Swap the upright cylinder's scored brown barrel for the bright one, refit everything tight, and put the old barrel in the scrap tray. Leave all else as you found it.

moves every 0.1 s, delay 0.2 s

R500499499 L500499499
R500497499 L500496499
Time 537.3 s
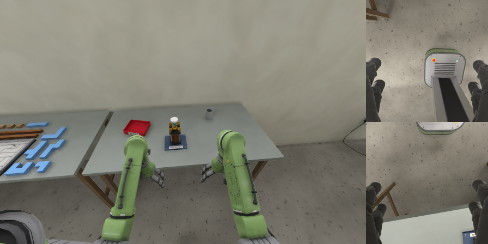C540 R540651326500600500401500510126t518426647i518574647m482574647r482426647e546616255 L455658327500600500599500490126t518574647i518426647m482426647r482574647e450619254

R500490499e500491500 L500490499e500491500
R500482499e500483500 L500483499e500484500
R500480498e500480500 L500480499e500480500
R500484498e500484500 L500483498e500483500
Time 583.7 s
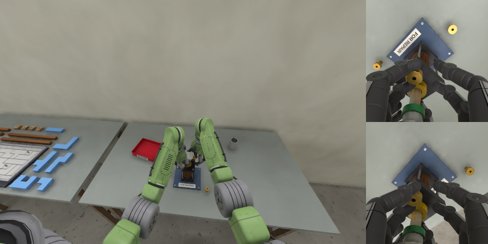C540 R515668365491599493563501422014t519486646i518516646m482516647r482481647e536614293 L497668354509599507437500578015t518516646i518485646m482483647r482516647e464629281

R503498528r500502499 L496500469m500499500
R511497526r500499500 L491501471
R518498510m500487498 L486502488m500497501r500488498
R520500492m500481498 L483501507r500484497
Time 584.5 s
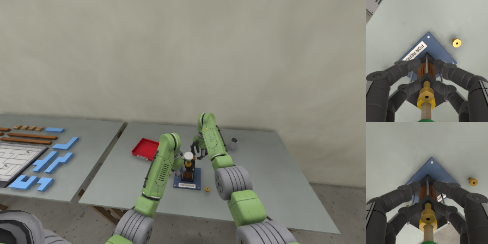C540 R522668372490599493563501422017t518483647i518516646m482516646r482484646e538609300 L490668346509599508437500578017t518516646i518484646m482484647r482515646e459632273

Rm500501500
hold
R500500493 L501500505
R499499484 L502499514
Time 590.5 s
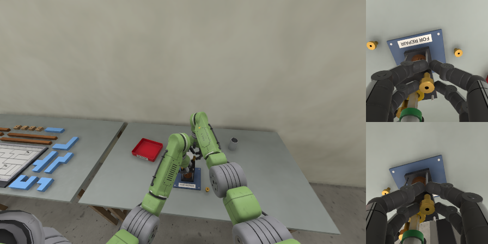C540 R516667370496599488595500470004t518488644i518508642m482518646r482482646e533606301 L496667348503599511405499530004t518512644i518492643m482482646r482518646e464632275

R507499494501547500500m500505501r500495501 L493499503500547500500m500495500r500505500
R507499492500552500500 L493499505500552500500m500497500
R506499491500553500500t500505500i500496500m500496500r500505500 L495499506500553500500t500495500i500505500m500505500r500495500
R504500491500553500500i500496500m500494500r500505500 L497499507500553500500i500505500m500504500r500495500
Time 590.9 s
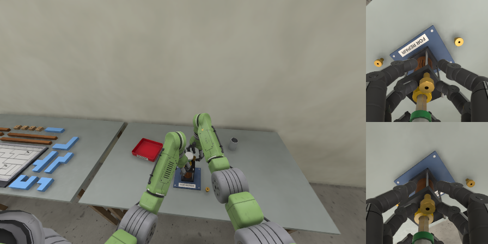C540 R518667368490599494554500416028t518477647i518522646m482523647r482477647e537612297 L493667350510599506446500584029t518523647i518478647m482477646r482523646e462630276

R503500492500541500500t500505500i500496500m500494500r500505500 L498499506500541500500t500494500i500505500m500504500r500495500
R501500495500521500500t500504500i500496500m500495500r500500499 L499499502501521500500t500496500i500504500m500505500r500499500
R500500499499495500500t500502499i500497499m500496498r500505498 L500499498501495500500
R499499504499468500500t500504498i500493498m500491497r500510497 L502499493500468500500t500498499i500504499m500503499r500495499
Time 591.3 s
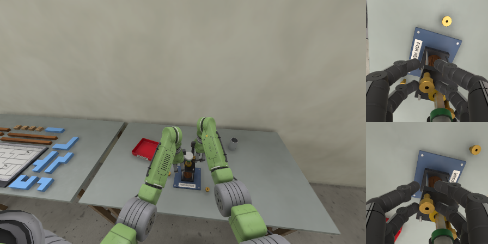C540 R519667366488599499509501400017t518484647i518517646m482518647r482480647e538620291 L493667352512599501491500600016t518516647i518483647m482481647r482519647e462625280

R498499507500452500500t500507497i500490496m500487495r500515495 L503500491500452500500t500495498i500508497m500508497r500490497
R496499507500447500500i500491496m500487495r500515495 L505500492500447500500t500492497i500511495m500513495r500485495
R494499506501446500500 L507499493500446500500t500494497i500509496
R493499504501446500500i500498499 L508499494500446500500
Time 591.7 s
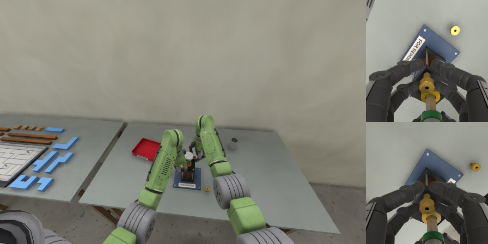C540 R518667369491599492564499423001t518490644i518508643m482517647r482482646e537612298 L494667350509599508436500577003t518510645i518491644m482482647r482518647e462630276

R494497502500458500500 L506498495500458500500t500506503i500492504m500504500r500496500
R498495501500479500500 L503495497500479500500i500491504r500495500
R500494500 L501495499m500505499
Lm500507498r500493498
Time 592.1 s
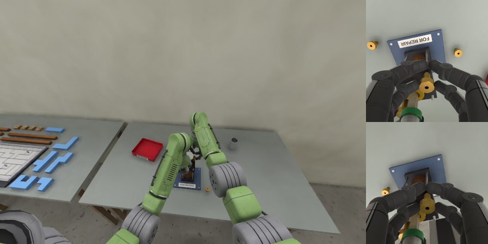C540 R516667370497599488596499472000t518491644i518506642m482518647r482482647e533605302 L496666348503599511404500528010t518513646i518487646m482481648r482518648e464632275

Lt500501500m500508498
Lm500509498r500492497
Lm500510497
R500497499t500499500i500501501m500488495r500512495 L500499499t500505500i500494500m500504497r500497497
R500499499500502501500t500494502i500507503m500495498r500505498 L500501499501501500500t500509500i500491500m500500497r500501497
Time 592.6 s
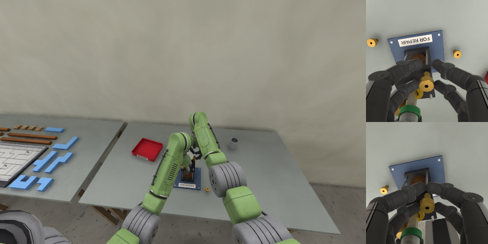C540 R516667370497599488596499472000t518491644i518506642m482518647r482482647e533605301 L496666348503599511404500529013t518514647i518486646m482482648r482518648e464632275

R500500499t500488503i500514504m500502500r500498500 L500502499t500507500m500499497r500501497
R501500499t500488502i500515503m500505500r500495500 Lm500499498r500502498
R502500498500512500500t500492501i500510502r500495500 L498500500500512500500m500499499r500502499
R505500496500532500500 L495500501500532500500m500498501r500502501
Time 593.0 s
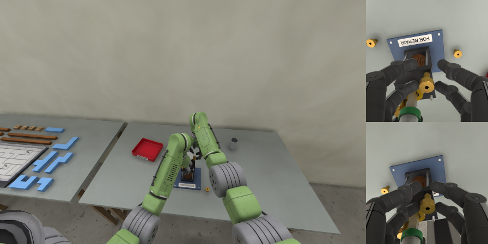C540 R516667370496599488595500469025t518479646i518520646m482521647r482479647e534605302 L496667348503599512405499531029t518523647i518477646m482480645r482520645e464633275

R507500494500547500500r500499500 L493500503500547500500m500497501r500502501
R507499492500552500500 L493499504500552500500r500502501
R506499491500553500500t500504500i500495500m500495500r500505500 L495499505500553500500t500495500i500505500m500503501r500497501
R504500490500553500500 L497499506500553500500
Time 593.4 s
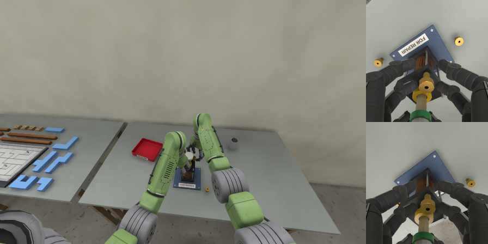C540 R518667369490599493562500422029t518477646i518522647m482523647r482477647e537613297 L494667350509599508438500579030t518523647i518477646m482478646r482522646e462630276

R503500492499541500500t500504500i500495500m500495500r500505500 L497499506500541500500t500495500i500505500m500504500r500496500
R501500495499521500500t500504500i500495500m500495500r500502500 L499499503500521500500t500496500i500505500m500505500r500495500
R500500500500495500500t501500500i500499500m500498500 L500499498501495500500t500499500i500501500m500502500r500499500
R499499504500468500500t500502499i500495498m500494498r500507498 L502499493501468500500t500497498i500504498m500507498r500494498
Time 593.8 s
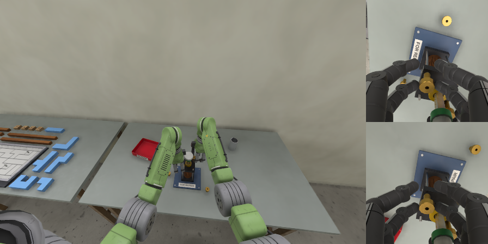C540 R519667366488599499510500401017t518483646i518516647m482518647r482480647e538619292 L493667352512599501490500599017t518516647i518483646m482481647r482519647e462626281

R497499506500452500500t500505498i500491496m500489496r500512496 L503500491500452500500t500494497i500509496m500512495r500489496
R495499507500446500500t500508497i500489495m500486494r500514494 L505500491500447500500t500492497i500511496m500514495r500487495
R494499506500446500500i500492497r500513495 L506500492500446500500t500495498m500513495r500487495
R493499504501446500500i500497499 L507499494500446500500i500504499
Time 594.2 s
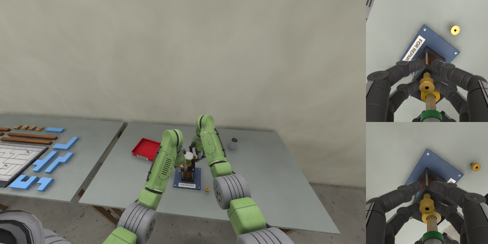C540 R518667369491599492564500424005t519488644i518508643m482518647r482482646e537612298 L494667350509599508436500577004t518510644i518491643m482483646r482518646e462631276

R494497502501458500500m500487495 L506497496500458500500
R497494500501480500500t499500500 L503495497500480500500
R499494498 L501495498
hold
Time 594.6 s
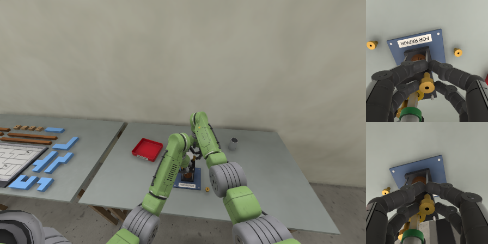C540 R516666370496599488596500472000t518490643i518505642m482517646r482482646e533605302 L496666348503599512404499529000t518509643i518494642m482483646r482518646e464633275

L500498499500500500500
Rt501500500
hold
hold
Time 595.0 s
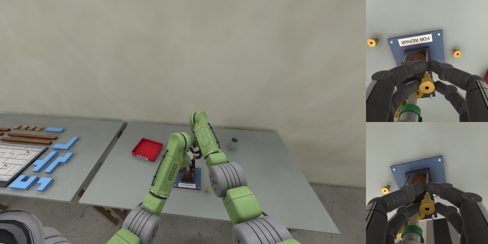C540 R515666370496599489596500471000t518490643i518505642m482517646r482482646e533605301 L496666348503599512404499529000t518509643i518494642m482483646r482518646e464632276

R503493497500502500500 L497493498500502500500
R508489495500505500500 L492489496500505500500
R520491489500512500500 L480492491500513500500
R530498483500520500500 L469499488500520500500
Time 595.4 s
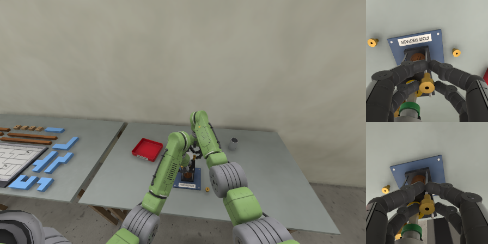C540 R517664369496599489595500468000t519490643i518505642m482517646r482482646e534605300 L495664347504599512405500532000t518509643i518494642m482483646r482518646e463631275

R531508482500526500500 L468508489500526500500
R527517484499530500500 L473517492500530500500
R521526486499533500500 L478526495500533501500
R517531488500534500500 L482531498500534501500
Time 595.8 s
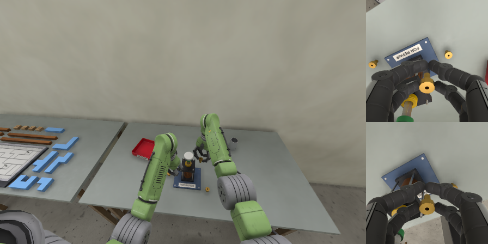C540 R529667364492599491577501436000t519490643i518505642m482517646r482482646e542614293 L482667344508599510423500564000t518509643i518494642m482483646r482518646e457633269

R515533488500534500500 L484532499500534501500
R514532488500534500500 L484532499500534500500
R514532488500534500500 L483532498500534500500
R514532488500533500500 L484532497501533500500
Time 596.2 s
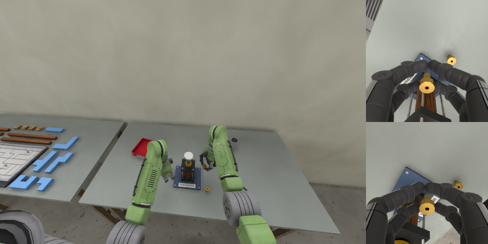C540 R536681358488599496536500407000t519490643i518505642m482517646r482482646e546626284 L475681343511599504464500593000t518509643i518494642m482483646r482518646e453636266

R512532489500529500500 L487531498501529500500
R509532491500524500500 L490532499501523501500
R506529495500514500500 L494529499500513501500
R502525498 L497524499
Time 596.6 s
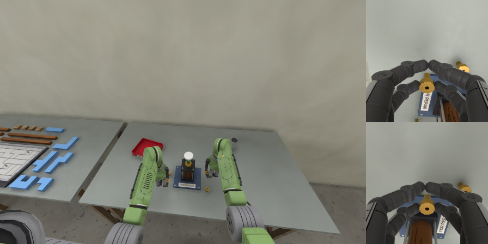C540 R541695355488599501494500400000t519490643i518505642m482517646r482482646e548635277 L469695343512599499507500600000t518509643i518494642m482483646r482518646e452638267

R500517499 L499516499501500500500
R500510498 L499511499i500500499
R500504498t500496501i500505502m500493497r500507497 Lt500504501i500495501m500507497r500493497
Rt500488503i500515504m500503500r500497500 L500500498500501500500t500513503i500485504m500497500r500503500
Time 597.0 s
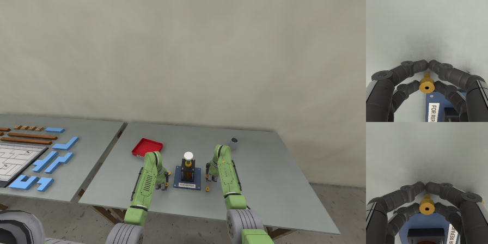C540 R541703354488599501489500401000t519490643i518505642m482517646r482482646e548636276 L468703343512599499511500599000t518509643i518494642m482483646r482518646e452640266

R500499499500501500500t500483503i500521504m500510500r500491500 Lt500518503i500479504m500490500r500509500
Ri500518503m500511501r500490501 Lt500515502i500483503m500489501r500510501
Lm500491500
Rt500497500m500504500 Lm500496500
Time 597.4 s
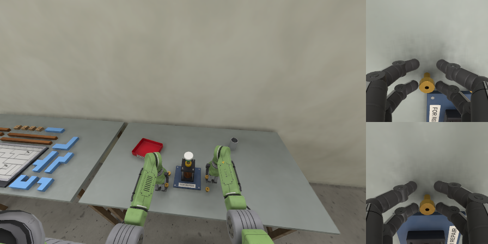C540 R541704354488599501489500401034t519474647i518524646m482525646r482475646e548636276 L468704343512599499512500599034t518526646i518475646m482475647r482525646e452640267

Rm500501500r500499500 Lm500499500r500501500
hold
Ri500501500m500501500r500499500 Lt500501500i500498500m500499500r500501500
R500496499t500494500i500507500m500506500r500494500 L500494499t500507500i500493500m500494500r500507500
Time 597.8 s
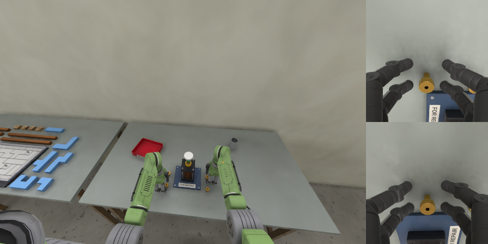C540 R541704354488599501489500401041t519471647i518528647m482529647r482472647e548636276 L468704343512599498512500599041t518529647i518472647m482471647r482528647e452640267

R500491499t500490500i500511500m500510500r500490500 L500486499t500503500i500498500m500499500r500502500
R500486499 L503479498503502502500t500505500i500495500m500495500r500505500
R500481498t499500500i500501500m500501500r500499500 L507476496506506504500t500508500i500491500m500491500r500509500
R498474499500500499500t500497500i500503500m500503500r500496500 L512479493511511509500t500513500i500486500m500485500r500514500
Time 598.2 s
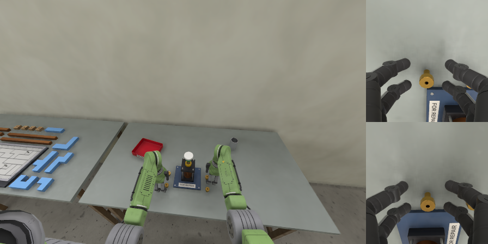C540 R541701354488599501489500401058t519463647i518537647m482537647r482464647e548636276 L468699343510599500513498599049t518533647i518468647m482468647r482532647e452639266

R495470500500500498500t500495500i500504500m500505500r500495500 L516485490516516513500t500514500i500485500m500485500r500515500
R492467500500499498500 L519490489519520516500
R491465501500499498500 L520491489520521516500
R490465501499500497500 L520492489520520516500
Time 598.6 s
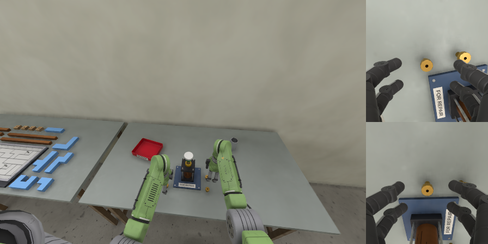C540 R539688355490599502489500401066t519459647i518541647m482541647r482459647e547633277 L474692340495598521536482592081t518549647i518452647m482452647r482548647e452640254

R489465502499500497500 L519492490519520516500
R489465502499500497500 L518494492519520516500
R490465501499500497500 L519495494520520515500
R490465501499500497500 L520495495520521515500
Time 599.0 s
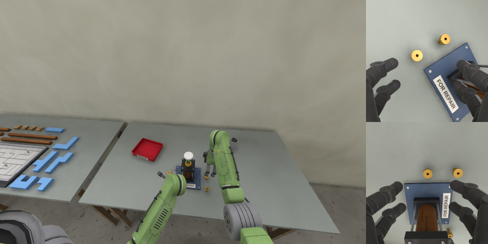C540 R535673356494600501489500401067t519458647i518541647m482542647r482458647e544628280 L482688337484584551567471569084t518550647i518450647m482450647r482550647e448642243

R489465501500500497500 L520495497520521515500
R486469501500500497500 L520496500519520516500
R482474502e490477508 L520498502519520516500e495503499
R479481502499500499500e490477507 L520499504520521515500e492502497
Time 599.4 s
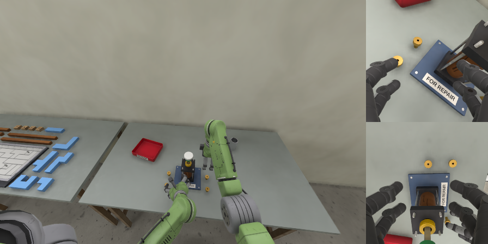C540 R529658357499600501489500401067t519458647i518541647m482542647r482458647e541620283 L492685338488558580592476532084t518550647i518450647m482450647r482550647e441643238

R476488502e489483506 L519499506520521515500
R474494502e488489504 L517501508519520515500
R474496502e488495505 L515501512518518514500e501505499
R475498501 L512502518512513510500
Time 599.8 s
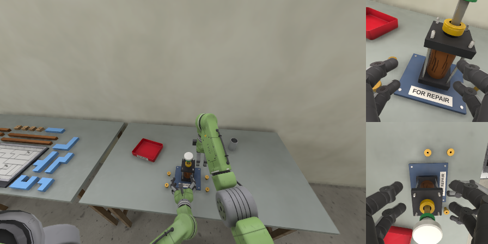C540 R520653358500600500489500401067t519458647i518541647m482542647r482458647e536612286 L500684341502535594600491501084t518550647i518450647m482450647r482550647e439645237

R477499501t500501500i500499500m500499500r500501500 L510505524505506504500t500497500i500501500m500501500
R481500500t500504499i500494499m500494499r500506499 L507506527t500493500i500506500m500505500r500494500
R486499500t500501500i500499500m500499500r500501500 L504506526t500494500i500510500r500490500
R489499500t500506500i500493499m500493499r500507499 L502505521t500497500i500505500m500505500r500496500
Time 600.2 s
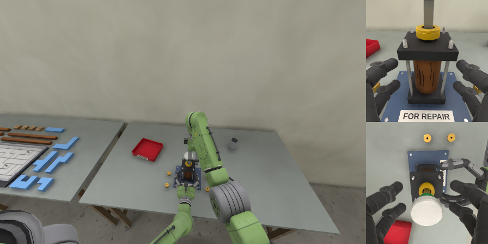C540 R509653359500600500489500401062t519460646i518538646m482539646r482461646e532611288 L505687352511525596599501489076t518545647i518454647m482453647r482547647e445647240

R490500500t500501500i500499500m500499500r500501500 L501504516t500498500i500505500m500506500r500495500
R493499499t500506500i500494500m500494500r500506500 L500501509t500493500i500509500m500510500r500492500
Rt500510500i500490500m500490500r500510500 L500499503t500489500i500512500m500512500r500488500
Rt500512500i500488500m500488500r500512500 Lt500488500i500512500m500512500r500488500
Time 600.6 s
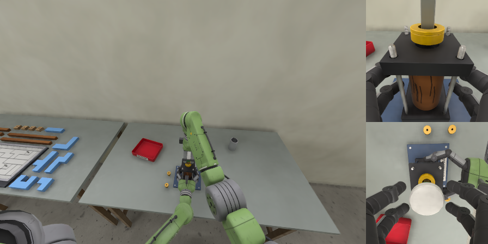C540 R506653359500600500489500401056t519463646i518535646m482536646r482464646e529611289 L506688358510525596599500489065t518541647i518461647m482460647r482540647e449648244

Rt500512500i500489500m500488500r500511500 Lt500494500i500505500m500505500r500495500
Rt500505499i500492498m500492498r500508498 Li500504499m500503499r500496499
Rt500517493i500475490m500477491r500525490 Lt500485496i500524493m500523494r500476493
Rt500523490i500466484m500468485r500533485 Lt500471490i500542483m500541484r500459483
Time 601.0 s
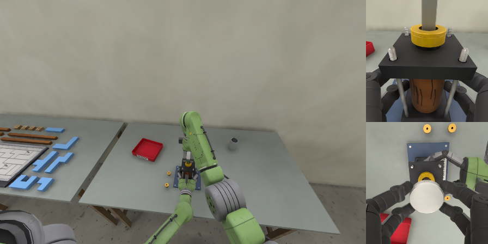C540 R506653359500600500489500401036t519474647i518526647m482525647r482474647e530611289 L506688358510525596599500489050t518533647i518467647m482467647r482533647e449648245

Ri500468486m500470487r500531486 Lt500465485i500550474m500549475r500450475
Lr500451475
Rt499523490i500465483m500467485r500534484 Lm500548476
Rt499525489i500463481m500465483r500536482 Lr500452476
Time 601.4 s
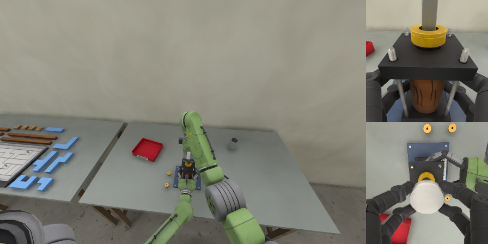C540 R506653359500600500489500401033t519476645i518524646m482523645r482476645e530611288 L506688358510525596599500489046t519531646i518469646m482469646r482531646e449647244

Rt499520492i500468486m500471487r500530487
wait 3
R501498499
hold
hold
R500490498
R500482498
R500473499t499522491i500466484m500468486r500532485
R500466499t499526489i500462481m500464483r500536482e499475503 Le501501501
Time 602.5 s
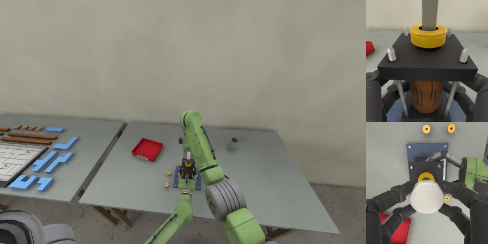C540 R506651359500600499489499401033t519476645i518524646m482523645r482476645e530610288 L506688358510525596599500489046t519531646i518469646m482469646r482531646e449647244

R500466499t500529487i500458477m500460479r500540478e499471502 Le501502501
R500468499t500530485i500456475m500459476r500542476e500471501 Le501502501
R501470498m500459477e500473501 Le501502501
R501469499e500473501 Le501502501
